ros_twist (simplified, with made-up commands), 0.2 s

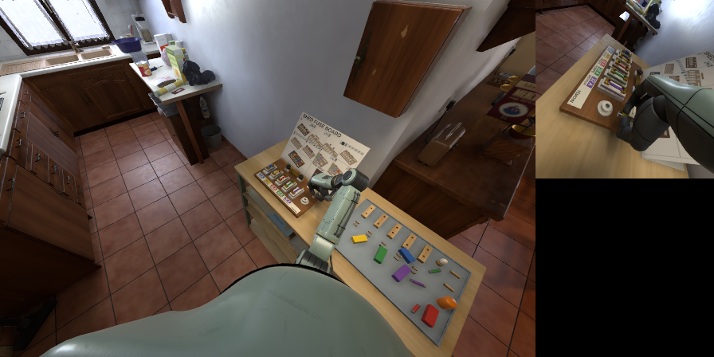R 656 -38 894, 0 0 -100, 67 74 0, 0, tips 22 44 129, 25 68 131, 8 54 76, -13 51 68. Base. Camera 104 24 1614, 62 21 -76, 32 -95 0

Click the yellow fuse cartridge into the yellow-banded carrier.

twist: {linear: {x: 0.099, y: 0.217, z: 0.012}, angular: {x: -0.01, y: 0.00, z: 0.05}}
gripper: {position: 0.000}
thumb: {thumb_x: 0.000, thumb_y: 0.000, thumb_z: 0.000}
index: {index_x: 0.000, index_y: 0.000, index_z: 0.000}
middle: {middle_x: 0.000, middle_y: 0.000, middle_z: 0.000}
ring: {ring_x: 0.000, ring_y: 0.000, ring_z: 0.000}
cmd_vel: {linear: {x: 0.000, y: 0.000}, angular: {z: 0.00}}
